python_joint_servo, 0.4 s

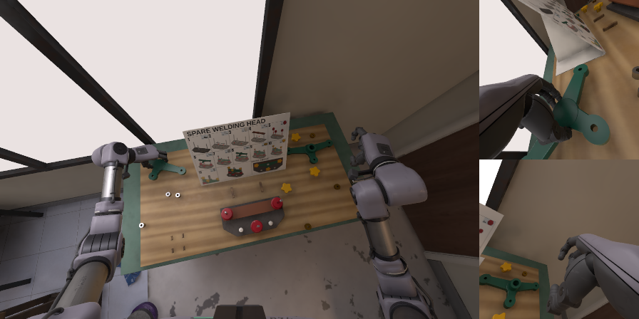R joints -7 34 134 6 -71 34, 468 -380 311, 33 -7 -94, 92 -18 34, 31, tips 15 15 109, 24 78 110, 5 43 74, -11 40 66, -27 38 59. L joints 17 27 75 59 -77 -66, 504 385 65, 0 1 -100, -55 84 1, 49, tips 14 -14 125, 24 -81 125, 5 -75 125, -12 -41 57, -27 -39 53. Torso joints 606. Base. Head 0 69. Camera 216 0 853, 36 0 -93, 0 -100 0
right.servo_j([-0.124, 0.586, 2.339, 0.108, -1.248, 0.591])
right.gripper.move(0.031)
right.move_thumb(0.015, 0.015, 0.109)
right.move_index(0.024, 0.078, 0.110)
right.move_middle(0.005, 0.043, 0.074)
right.move_ring(-0.011, 0.040, 0.066)
right.move_little(-0.027, 0.038, 0.059)
left.servo_j([0.295, 0.468, 1.310, 1.025, -1.351, -1.155])
left.gripper.move(0.049)
left.move_thumb(0.014, -0.014, 0.125)
left.move_index(0.024, -0.081, 0.125)
left.move_middle(0.005, -0.075, 0.125)
left.move_ring(-0.012, -0.041, 0.057)
left.move_little(-0.027, -0.039, 0.053)
torso.move(0.606)
base.move(0.000, 0.000, 0.000)
head.move(0.002, 1.198)

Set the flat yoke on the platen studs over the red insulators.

right.servo_j([-0.123, 0.581, 2.338, 0.105, -1.248, 0.587])
right.move_index(0.024, 0.078, 0.111)
right.move_middle(0.005, 0.044, 0.073)
right.move_ring(-0.011, 0.040, 0.065)
left.servo_j([-0.071, 0.576, 1.923, 0.924, -1.244, -0.564])
left.gripper.move(0.034)
left.move_thumb(0.019, -0.054, 0.112)
left.move_index(0.022, -0.058, 0.121)
left.move_middle(0.005, -0.055, 0.118)
left.move_ring(-0.012, -0.042, 0.056)
left.move_little(-0.027, -0.040, 0.052)
